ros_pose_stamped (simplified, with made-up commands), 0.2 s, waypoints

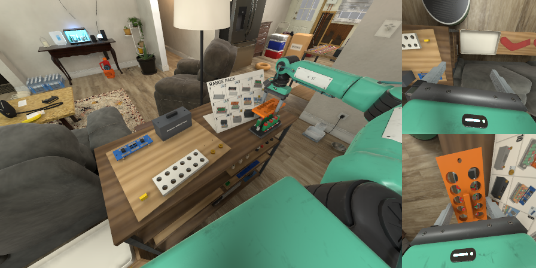R 519 -668 176, 0 2 -100, 99 16 0, 77. L 405 349 367, 0 0 -100, 0 100 0, 110. Base. Head -28 45. Camera 126 -39 599, 63 -33 -71, -46 -89 0
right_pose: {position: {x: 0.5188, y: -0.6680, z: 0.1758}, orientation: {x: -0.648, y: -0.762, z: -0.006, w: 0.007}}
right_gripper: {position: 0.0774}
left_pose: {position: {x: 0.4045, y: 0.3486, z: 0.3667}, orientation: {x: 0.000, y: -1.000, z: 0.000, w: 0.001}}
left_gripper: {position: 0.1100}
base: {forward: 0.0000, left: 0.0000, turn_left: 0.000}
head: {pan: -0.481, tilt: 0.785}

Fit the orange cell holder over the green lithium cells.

right_pose: {position: {x: 0.5175, y: -0.7034, z: 0.1637}, orientation: {x: -0.652, y: -0.759, z: -0.003, w: 0.004}}
right_gripper: {position: 0.0658}
left_pose: {position: {x: 0.4046, y: 0.3487, z: 0.3666}, orientation: {x: 0.000, y: -1.000, z: 0.001, w: 0.001}}
head: {pan: -0.479, tilt: 0.785}
